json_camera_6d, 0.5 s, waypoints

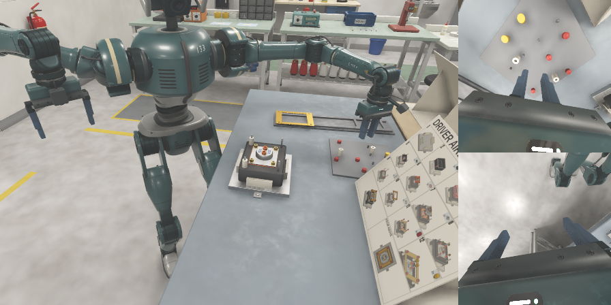R -426 -70 761, -1 83 56, 79 -34 52, 110. L 481 -64 1012, -2 84 55, -94 18 -30, 27. Base. Camera 604, 1 -83 -56
{"right": {"position": [-0.426, -0.070, 0.761], "rotation": [-0.617, -0.444, 0.650, 0.787, -0.340, 0.515], "gripper": 0.110}, "left": {"position": [0.481, -0.064, 1.012], "rotation": [0.347, 0.519, -0.781, -0.938, 0.177, -0.299], "gripper": 0.027}, "base": [0.000, 0.000, 0.000]}

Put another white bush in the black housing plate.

{"right": {"position": [-0.426, -0.069, 0.761], "rotation": [-0.623, -0.448, 0.642, 0.782, -0.335, 0.525], "gripper": 0.110}, "left": {"position": [0.529, -0.038, 1.046], "rotation": [0.180, 0.541, -0.822, -0.983, 0.086, -0.159], "gripper": 0.027}, "base": [0.000, 0.000, 0.000]}
